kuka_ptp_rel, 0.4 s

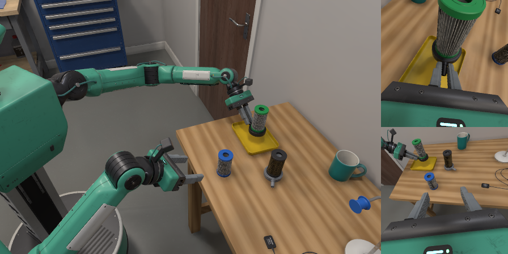R joints 72 5 -51 89 -117 67 4, 654 180 256, 35 77 -53, 91 -41 0, 68. L joints 26 70 -10 75 -81 61 -41, 653 644 84, 70 -33 -64, -42 -91 1, 13. Torso joints 535. Camera 918 -239 868, -39 62 -68, 85 53 0

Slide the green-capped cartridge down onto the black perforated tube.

R: PTP_REL {A1 -0.01, A2 0.03, A3 0.01, A4 0.05, A5 0.00, A6 0.01, A7 0.01}
L: PTP_REL {A1 -2.63, A2 -2.18, A3 0.07, A4 -3.57, A5 0.76, A6 -2.56, A7 -4.44}
L: GRIP(0.2)
